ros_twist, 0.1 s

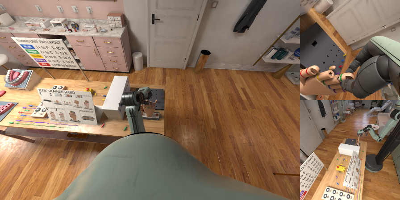R 536 -34 1090, 0 -35 -94, 98 -20 7, 4, tips 20 40 148, 21 71 150, 8 54 76, -14 52 67. Base. Head -6 55. Camera 101 -7 1722, 57 -6 -82, -10 -99 0

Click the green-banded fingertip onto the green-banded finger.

twist: {linear: {x: 0.010, y: -0.002, z: -0.014}, angular: {x: 0.12, y: 0.14, z: -0.14}}
gripper: {position: 0.000}
thumb: {thumb_x: 0.000, thumb_y: 0.000, thumb_z: 0.000}
index: {index_x: 0.000, index_y: 0.000, index_z: 0.000}
middle: {middle_x: 0.000, middle_y: 0.000, middle_z: 0.000}
ring: {ring_x: 0.000, ring_y: 0.000, ring_z: 0.000}
cmd_vel: {linear: {x: 0.000, y: 0.000}, angular: {z: 0.00}}
head: {pan: 0.00, tilt: 0.00}
